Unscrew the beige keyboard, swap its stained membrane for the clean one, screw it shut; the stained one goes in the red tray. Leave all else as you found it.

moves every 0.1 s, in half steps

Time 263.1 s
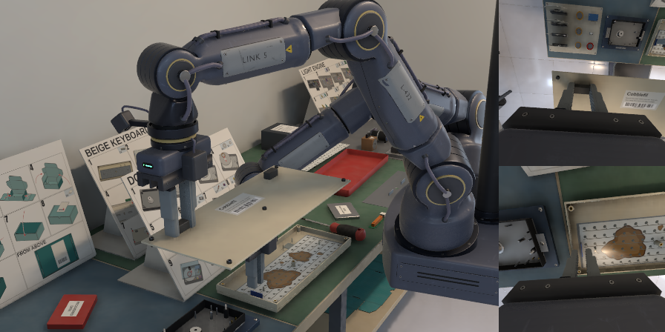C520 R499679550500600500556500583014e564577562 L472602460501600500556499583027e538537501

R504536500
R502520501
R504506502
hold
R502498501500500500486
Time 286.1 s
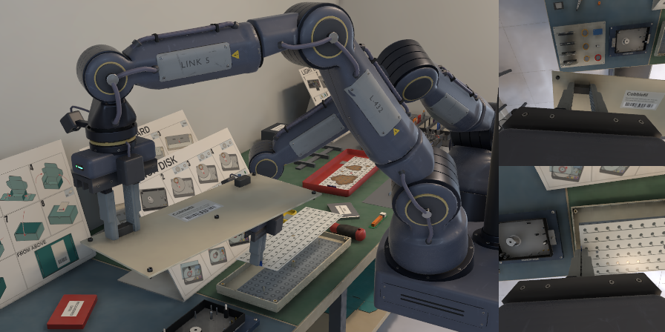C520 R500664550490599508555499584000e571562540 L451602459501600500569499572027e524537489

R504524502
R503550504
R501562503500502500500
R501558503499502502500
R504540502
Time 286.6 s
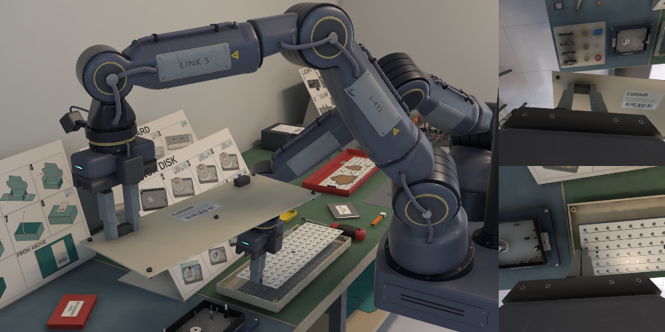C520 R499677550489599508556499583000e567569540 L451602459501600500569499572027e524537488

R504516502
R502502501
hold
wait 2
R504500502
R504504502
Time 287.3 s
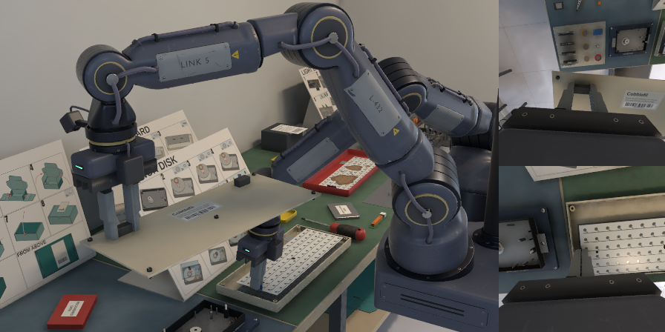C520 R500679550489599508556500583000e566570540 L451602459501600500569499572027e524537488

R504508502
R504508502
R504508502
R503510499
R503510499
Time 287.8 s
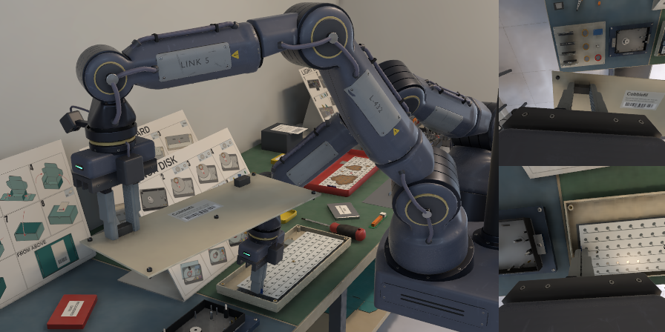C520 R500682550489599508556499583000e565572540 L451602459501600500569499572027e524537488

R502510501
R502510501
R503510499
R504506500
hold
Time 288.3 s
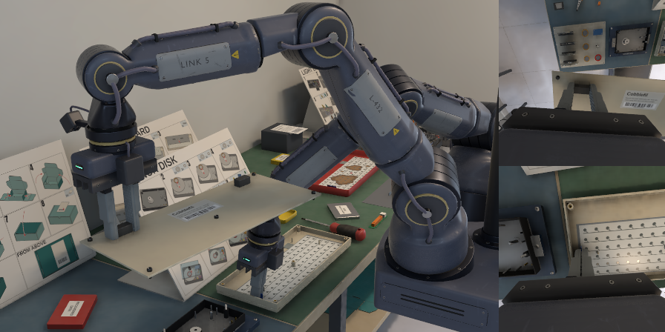C520 R500684550489599508556500583000e564573540 L451602459501600500569499572027e524537488

R502498501
hold
hold
R504498502
hold
hold
R503498499500500500513
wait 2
R504498502
hold
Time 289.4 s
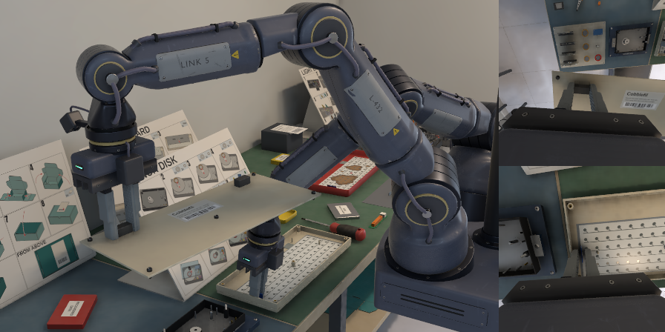C520 R500684550489599508556499583013e564573540 L451602459501600500569499572027e524537488

hold
R502484501
R502460501
R506442505500498500500
R513440515500494500500
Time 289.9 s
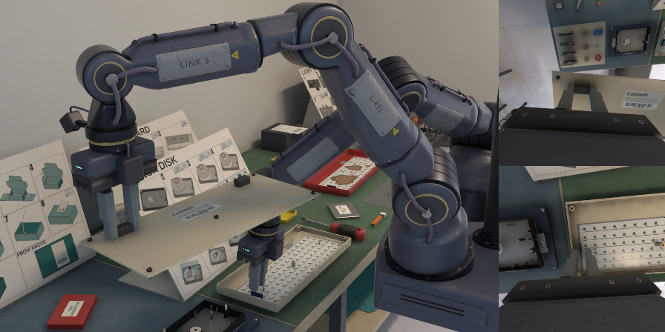C520 R500677550489599508555499583013e567569540 L451602459501600500569499572027e524537488

R526450534500490500500
R541458559498484499500
R557468580499480497500
R569474597499476497500 L504496502
R575482604499472497500e511438580
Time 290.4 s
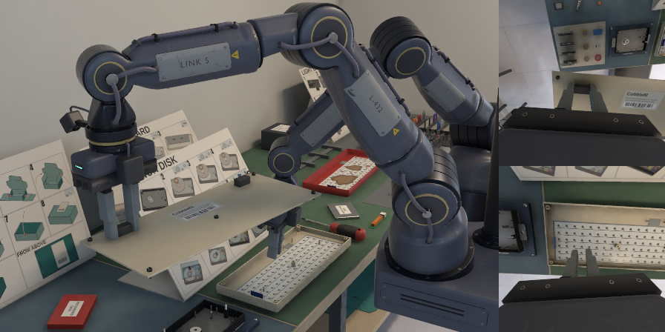C520 R512667567489599505541500591013e571551553 L451602459501600500569499572027e524537488

R577486609499468497500e510444591
R580490613499466497500
R580494613501466498500
R581496611502466496500
R582498612500464496500
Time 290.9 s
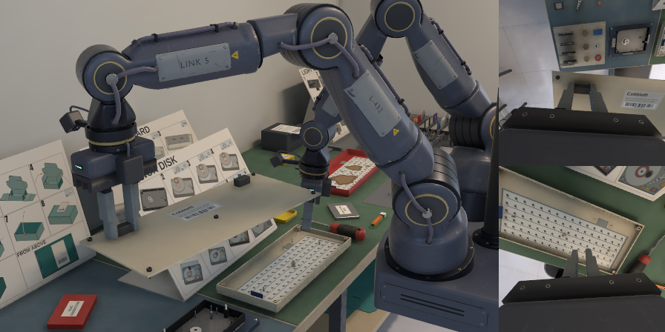C520 R532665597490600501512500599013e574538582 L451602459501600500569499572027e523537488

R581498611500464496500
R580498613502462496500
R580498613502462496500
R582500613502462496500
R581500611502464496500e551500588
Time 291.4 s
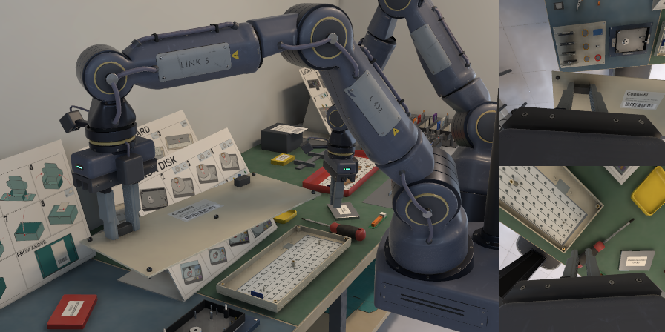C520 R553665626493600499478500597013e585535612 L451602459501600500569499572027e523537488

R582500613502462496500e555504581
R580500613502462496500e558506574
R580500613502464496500e559510567
R580500613502464496500e557514562
R582502616502464496500e556518559
